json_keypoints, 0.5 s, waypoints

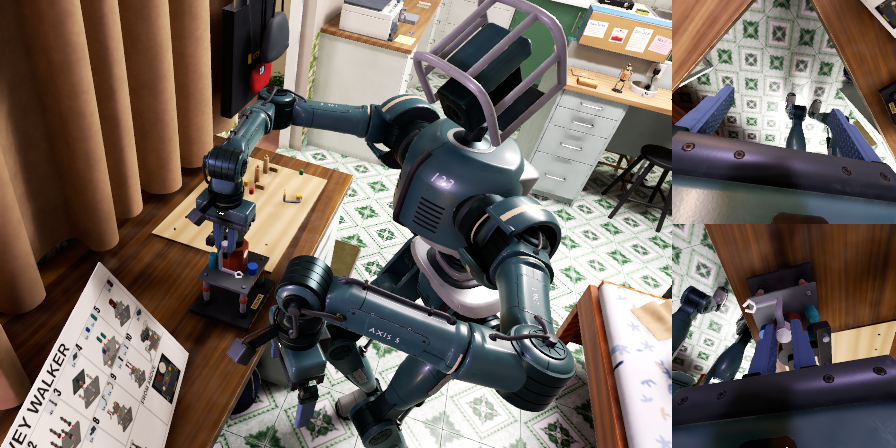R 508 -89 224, -1 -4 -100, 79 -62 2, 17. L 496 310 292, 0 0 -100, 0 -100 0, 110. Base. Camera 672 685 930, -37 -69 -62, -92 37 15
{"right": {"points": [509.0, -83.9, 344.1, 493.8, -77.6, 223.8, 523.1, -100.6, 224.7]}, "left": {"points": [495.7, 309.7, 411.6, 495.7, 244.6, 291.6, 495.6, 374.6, 291.5]}, "base": [0.0, 0.0, 0.000]}

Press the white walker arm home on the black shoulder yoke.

{"right": {"points": [506.9, -91.6, 337.9, 500.5, -83.1, 218.0, 516.4, -96.0, 218.0]}, "base": [0.0, 0.1, 0.000]}
